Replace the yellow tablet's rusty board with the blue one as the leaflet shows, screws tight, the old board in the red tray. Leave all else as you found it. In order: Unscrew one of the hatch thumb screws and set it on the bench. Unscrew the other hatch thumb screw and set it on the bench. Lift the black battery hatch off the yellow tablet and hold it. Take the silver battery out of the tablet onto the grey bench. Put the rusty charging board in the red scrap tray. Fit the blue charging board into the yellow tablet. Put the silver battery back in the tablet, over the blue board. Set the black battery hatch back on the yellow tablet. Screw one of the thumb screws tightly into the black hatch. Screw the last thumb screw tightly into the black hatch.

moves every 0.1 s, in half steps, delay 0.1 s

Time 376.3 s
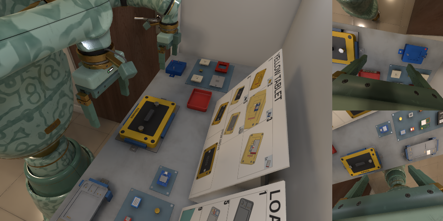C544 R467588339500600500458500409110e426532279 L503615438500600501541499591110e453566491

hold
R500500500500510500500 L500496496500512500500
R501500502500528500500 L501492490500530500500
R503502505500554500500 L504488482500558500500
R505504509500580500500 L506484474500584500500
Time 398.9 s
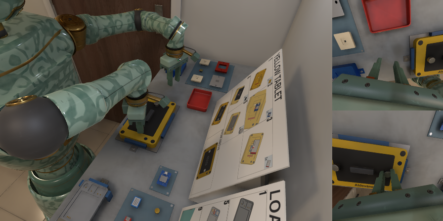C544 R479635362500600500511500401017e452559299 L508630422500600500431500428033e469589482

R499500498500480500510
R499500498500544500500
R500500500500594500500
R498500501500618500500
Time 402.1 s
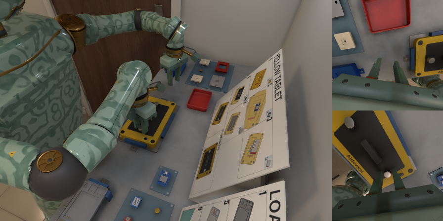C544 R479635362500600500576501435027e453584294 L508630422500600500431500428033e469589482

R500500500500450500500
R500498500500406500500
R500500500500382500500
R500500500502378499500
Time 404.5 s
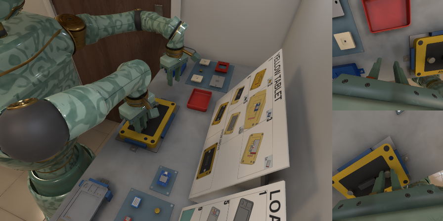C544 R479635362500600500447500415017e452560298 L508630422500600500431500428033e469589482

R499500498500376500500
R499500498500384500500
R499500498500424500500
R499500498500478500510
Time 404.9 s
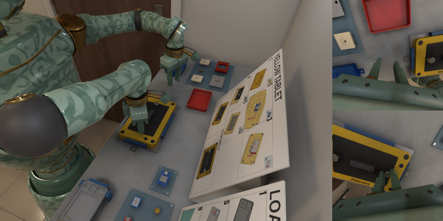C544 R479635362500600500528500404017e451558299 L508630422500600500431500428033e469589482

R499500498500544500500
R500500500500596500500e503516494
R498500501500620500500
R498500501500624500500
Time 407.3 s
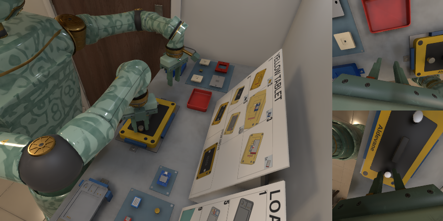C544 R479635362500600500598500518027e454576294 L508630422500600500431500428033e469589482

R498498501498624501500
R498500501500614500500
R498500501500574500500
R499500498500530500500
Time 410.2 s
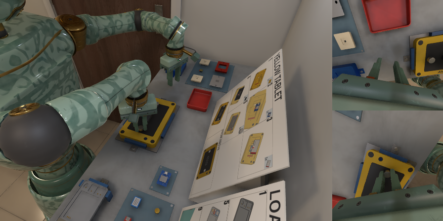C544 R479635362500600500406500465017e452562297 L508630422500600500431500428033e469589482

R501500497500376500500
R501500497500378500500
R501498497500378500500
R501496497499378498500
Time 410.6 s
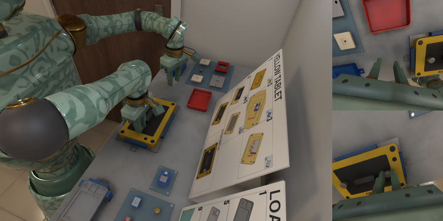C544 R479635362500600500467500405017e452559298 L508630422500600500431500428033e469589482

R499494498501384497500
R500492500500424500500
R500492500500470500500
R500492500
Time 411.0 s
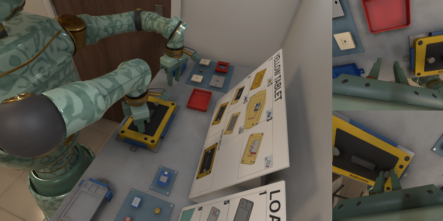C544 R479634362500600500532500405017e451557299 L508630422500600500431500428033e469589482

hold
R498496501
hold
hold
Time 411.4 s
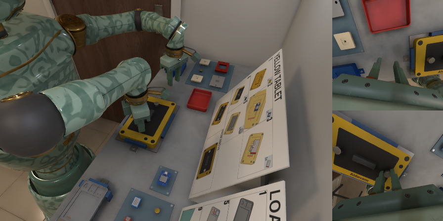C544 R479633362500600500533500405017e451557299 L508630422500600500431500428033e469589482

hold
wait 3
R498490496500518500500
R497482490500538500500
R494482472500566500500
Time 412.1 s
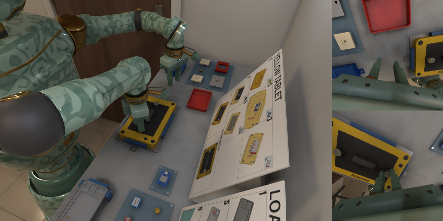C544 R479632362500600500525500403017e451557298 L508630422500600500431500428033e469589482

R489490451500588500500
R485496435500602500500
R485500431498606501500e480506434 L496498497500502500500
R484500429498610501500 L492498489500512500500
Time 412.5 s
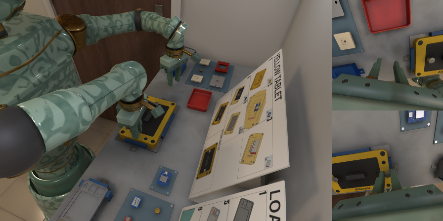C544 R477630351501600500462501407017e448555290 L508630422500600500431500428033e469589482

R484502429498610501500 L484496475500528500500
R485504426500610500500 L470496453500552500500
R487506430500610500500 L459494433500572500500
R489518447498608501500 L450492420500588500500
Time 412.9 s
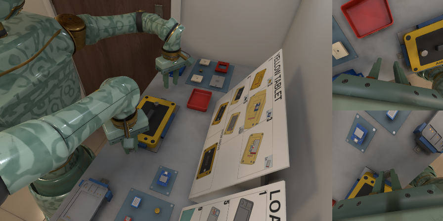C544 R474631336500600500408501461017e443557276 L504630415500600500414500448033e471590480

R493530465498604501500 L448492417500594500500
R496536484498586501500 L451496422498592501500
R497534495500562500500 L458502432498584501500
R498530501500534500500 L472512456498564501500
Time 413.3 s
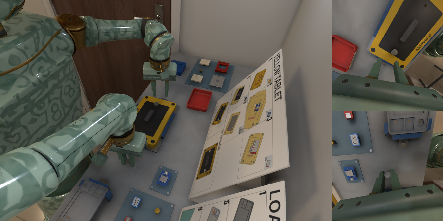C544 R472637330500600500404500527017e440562269 L494628398500600500401500511033e479593468

R498522501 L487520480500542500500
L495516496500522500500
R498502501499500498517
hold
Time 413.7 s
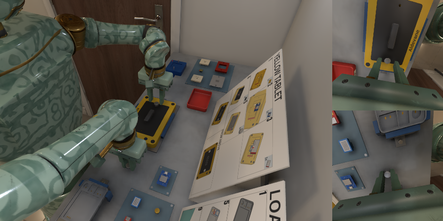C544 R472641330500600500407500536017e441565268 L491632393500600500408500538033e482598462

hold
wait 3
R500498500
R500486500
R500472500
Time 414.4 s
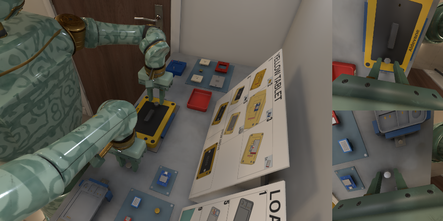C544 R472641330500600500407500536034e441565269 L491632393500600500407500538033e481598462

R498458501
R498450501
R498454501
R500464500
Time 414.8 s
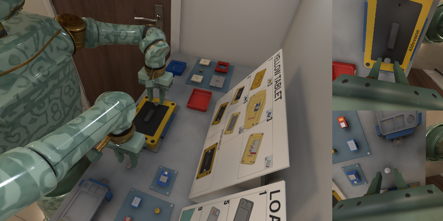C544 R472634330500600500407501536034e439561268 L491632393500600500407500538033e481598462

R499482498
hold
hold
hold
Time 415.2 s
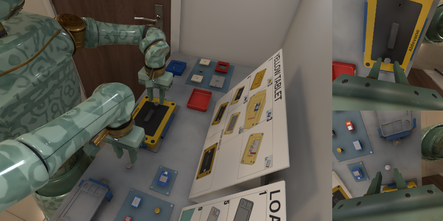C544 R472629330500600500407500536034e438558268 L491632393500600500407500538033e481598462

L500506500
L499512498
L499516498
L499514498500500500476
L499508498
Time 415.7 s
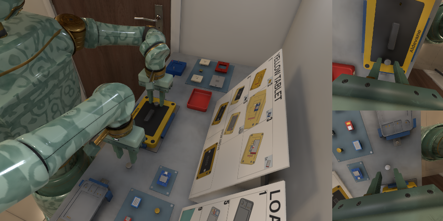C544 R472629330500600500407500536034e438558268 L491634393500600500407500538033e481600462

hold
hold
L500502500500492500492
L500502500500450500500
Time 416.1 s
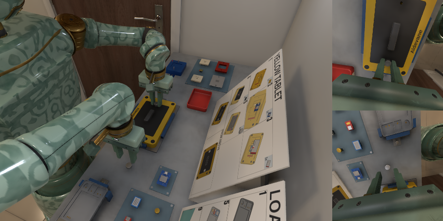C544 R472629330500600500407500536034e439558268 L491635393500600500407500538017e481600462

L499502498500404500500e502482508
L499502498501380502500
L499502498503374501500
L499502498503372501500
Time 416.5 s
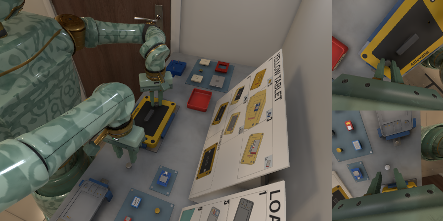C544 R472629330500600500407500536034e439558268 L491635393500600500404500472017e481597463

L499502498503374501500
L499502498501374502500
L499502498501374502500
L499502498503372501500
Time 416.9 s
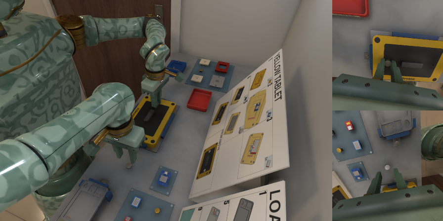C544 R472629330500600500407500536034e439558268 L491635393500600500462500408017e482590465

L499504498503372501500e502480504
L499504498501374502500
L500504500501374502500
L500504500501374502500
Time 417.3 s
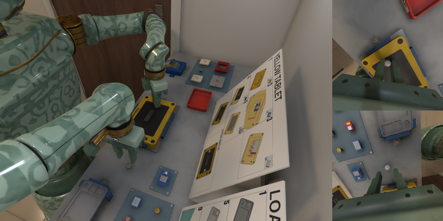C544 R472629330500600500407500536034e439558268 L491635393500600499549499413017e482584466

L499504498504374503500
L499504498504374503500
L499504498502374504500
L497504499501374502500
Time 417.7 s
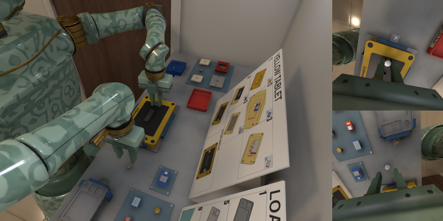C544 R472629330500600500407500536034e439558268 L491635393501600500599499484017e482579465

L497504499501374502500
L497504499502374504500
L497504499502374504500
L497504499502374504500
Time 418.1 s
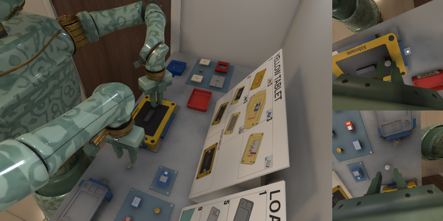C544 R472629330500600500407500536034e439558268 L492635393501600500574499567017e482573465

L496504497502372504500
L496504497502374504500
L496504497501382502500
L496504497501424502500
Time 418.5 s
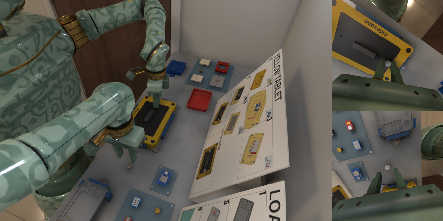C544 R472629330500600500407500536034e439558268 L492635393500600500495500600017e482568464

L496504497501476502510
L496504497498544501509
L496504497497596499500
L496504497497622499500
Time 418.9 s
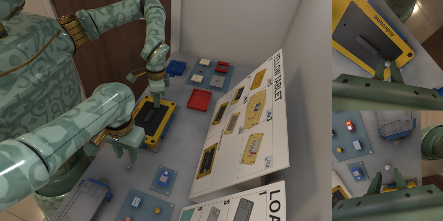C544 R472629330500600500407500536034e439558268 L492635393500600500493500600017e482567464

L496504497497628499500
L496504497497628499500
L498500501497628499500
L499498503497626499500
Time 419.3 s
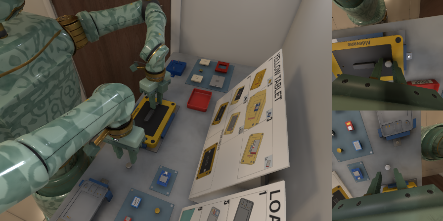C544 R472629330500600500407500536034e438558268 L491635393500600500574500567026e482572465

L500498500499624498500
L500498500499624498500
L500500500499626498500
L498500501497626499500
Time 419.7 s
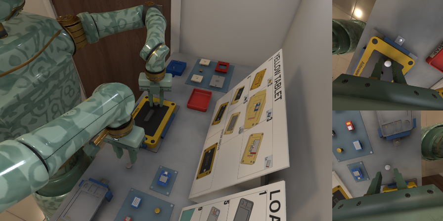C544 R472629330500600500407500536034e438558268 L491635393500600500599500484026e483577465

L498500501497626499500
L500498500497626499500
L500498500499626498500
L500500500499624498500
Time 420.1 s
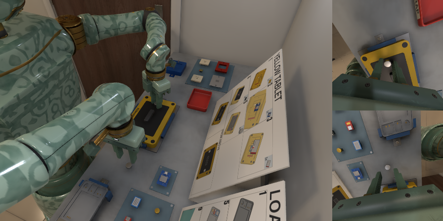C544 R472629330500600500407500536034e439558268 L491635393499600500549500413026e482583466

L498500501497624499500
L498500501497626499500
L498500501497626499500
L500500500497626499500
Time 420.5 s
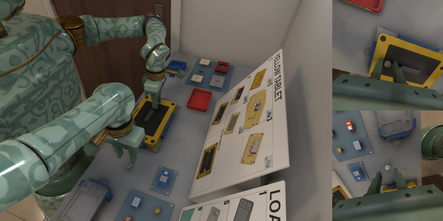C544 R472629330500600500407500536034e439558268 L491635393500600500462500407026e482588465

L500500500497626499500e496536493
L498500501499626498500
L498498501499626498500
L500498500497626499500
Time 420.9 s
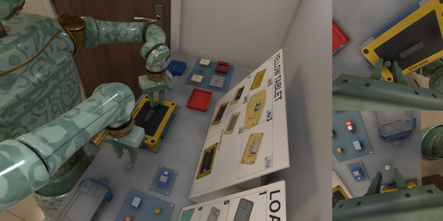C544 R472629330500600500407500536034e438558268 L491635393500600500404500472026e482595464

L500500500497616499500
L498500501499576498500
hold
hold
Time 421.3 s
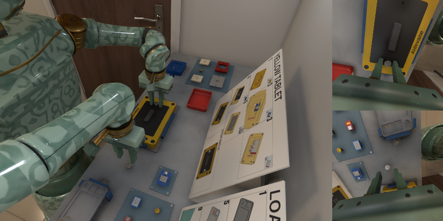C544 R472629330500600500407500536034e439558268 L491635393500600500407500538026e481600463

hold
L500500500501450502483e503492501
L499500498501402502500
L499500498501378502500
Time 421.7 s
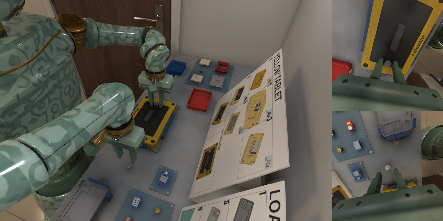C544 R472629330500600500407500536034e439558268 L491635393500600500401500516026e481600463

L498498501502378499500
L498498501503376501500
L498498501501376502500
L499498498501376502500
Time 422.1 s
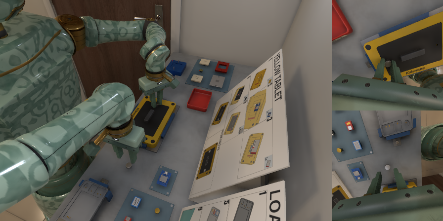C544 R472629330500600500407500536034e439558268 L491635393500600500425500434017e482593464

L499498498503376501500
L499498498503378501500e502478504
L499498498503376501500
L499498498501376502500
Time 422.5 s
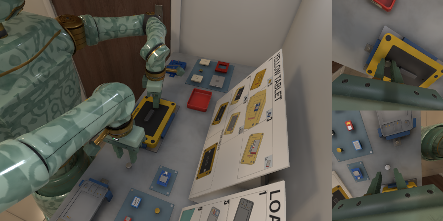C544 R472629330500600500407500536034e439558268 L491635393500600500503500400017e482587465

L499498498501376502500
L497498499503378501500
L497498499503378501500
L497498499503376501500
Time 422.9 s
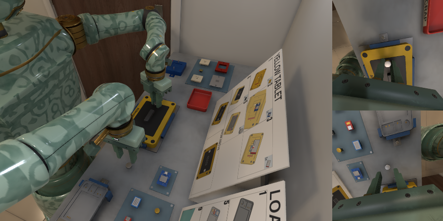C544 R472629330500600500407500536034e439558268 L491635393501600500579499439017e482582466

L499500498501376502500
L497500499502376504500
L497500499502376504500
L497500499502378504500
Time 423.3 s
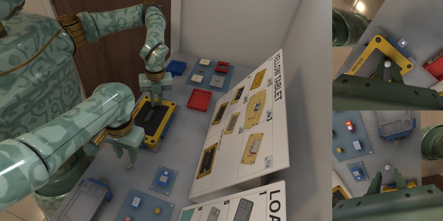C544 R472629330500600500407500536034e439558268 L491635393501600500597499523017e482576466

L497500499502378504500
L497500499501376502500
L496500497501376502500
L496500497501376502500
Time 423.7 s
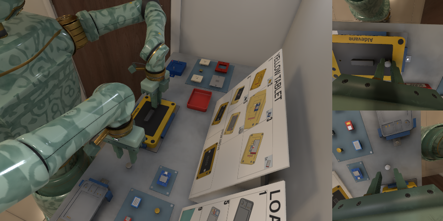C544 R472629330500600500407500536034e439558268 L491635393501600500544500590017e482571465

L496500497502376504500
L496500497502376504500
L496500497501384502500
L496500497501426502500
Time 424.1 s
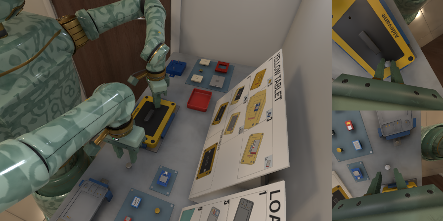C544 R472629330500600500407500536034e439558268 L492635393500600500458500591017e482566464

L496500497501480502510
L496500497500544500509
L499500498499594498500
L500498500497620499500
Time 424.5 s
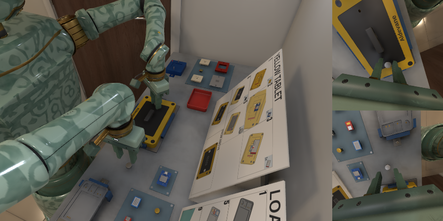C544 R472629330500600500407500536034e438558268 L491635393500600500458500591026e482564463

L501498502497624499500
L498500501497624499500
L498500501499624498500
L500500500499624498500
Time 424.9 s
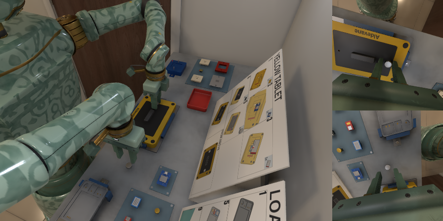C544 R472629330500600500407500536034e438558268 L491635393500600500544500590026e482570465

L500498500497624499500
L498498501497624499500
L498500501497624499500
L498500501499624498500
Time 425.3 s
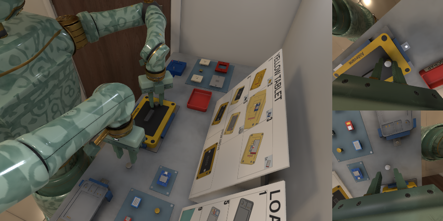C544 R472629330500600500407500536034e438558268 L491635393500600500597500523026e482575465

L500500500499622498500
L500500500499624498500
L500500500497624499500
L498498501497622499500
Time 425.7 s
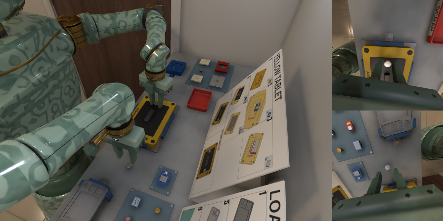C544 R472629330500600500407500536034e439558268 L491635393500600500579500439026e483580465

L498498501497624499500
L498500501497624499500
L500500500497622499500
L500500500498622496500
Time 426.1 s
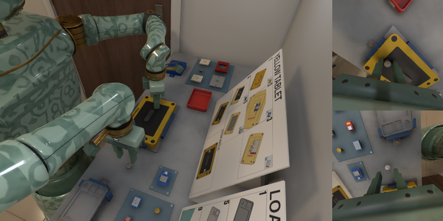C544 R472629330500600500407500536034e439558268 L491635393499600500503500400026e482586465

L500498500498624496500
L498498501497624499500
L498500501498622501500e496536493
L498500501499624498500
